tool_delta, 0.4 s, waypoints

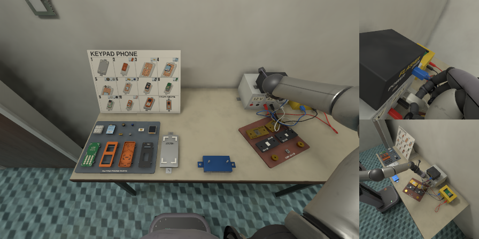R 421 458 482, 5 90 44, 99 -8 6, 3, tips 15 28 90, 15 48 92, 5 38 53, -8 36 47. Base. Camera 586, 0 79 61, 100 0 0

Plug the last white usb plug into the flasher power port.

R511500505497500500497t501517489i504483488m500500500r500500500
